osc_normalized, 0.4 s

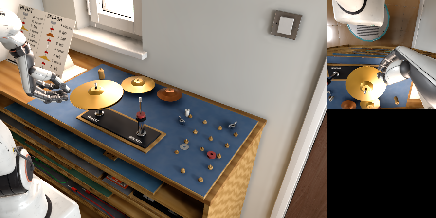R 411 171 155, 69 -47 -56, -46 31 -83, 6, tips 21 60 175, 30 87 178, 6 88 178, -18 92 172, -39 86 155. Base. Camera -180 -644 752, 68 45 -58, 56 -83 2

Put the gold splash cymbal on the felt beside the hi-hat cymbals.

[-0.072, 0.060, 0.044, 0.017, -0.005, -0.047, 0.65, -0.001, -0.050, 0.004, 0.000, -0.006, -0.001, -0.002, -0.009, 0.000, 0.000, -0.014, 0.000, 0.000, 0.019, 0.000, 0.000, 0.000, 0.000]
